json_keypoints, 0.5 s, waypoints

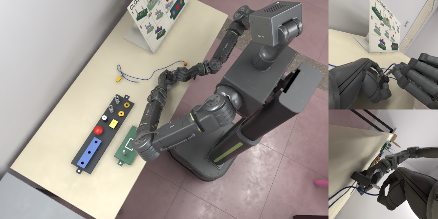R 359 39 81, 96 26 -14, -25 96 9, 0, tips 15 33 91, 16 44 92, 6 37 53, -8 36 47, -18 35 43. L 358 33 27, -35 -84 -41, -93 36 5, 7, tips 15 -25 91, 17 -50 93, 5 -38 52, -9 -36 47, -18 -35 43. Base. Camera 80 643 1292, 15 -32 -94, -79 -60 8
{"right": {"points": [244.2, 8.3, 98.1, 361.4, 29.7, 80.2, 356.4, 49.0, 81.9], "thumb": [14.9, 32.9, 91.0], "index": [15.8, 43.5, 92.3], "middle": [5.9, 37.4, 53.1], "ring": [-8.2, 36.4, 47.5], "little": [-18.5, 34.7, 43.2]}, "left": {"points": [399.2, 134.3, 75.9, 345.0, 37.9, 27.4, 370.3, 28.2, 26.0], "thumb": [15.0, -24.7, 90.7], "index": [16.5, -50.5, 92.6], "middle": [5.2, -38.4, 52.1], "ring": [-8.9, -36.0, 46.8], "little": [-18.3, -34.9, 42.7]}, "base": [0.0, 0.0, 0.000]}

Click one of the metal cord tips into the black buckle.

{"right": {"points": [242.7, 6.2, 98.0, 359.8, 27.5, 79.6, 354.8, 46.8, 81.4], "thumb": [14.9, 38.9, 88.0], "index": [16.8, 36.5, 88.3], "middle": [5.8, 37.4, 53.4], "ring": [-8.3, 36.5, 47.3], "little": [-18.3, 34.7, 43.1]}, "left": {"points": [399.2, 134.3, 75.9, 348.4, 36.6, 27.2, 367.0, 29.5, 26.2], "thumb": [16.0, -34.6, 86.0], "index": [17.3, -40.4, 86.7], "middle": [5.2, -38.5, 52.0], "ring": [-9.1, -36.2, 46.5], "little": [-18.0, -34.9, 42.7]}}
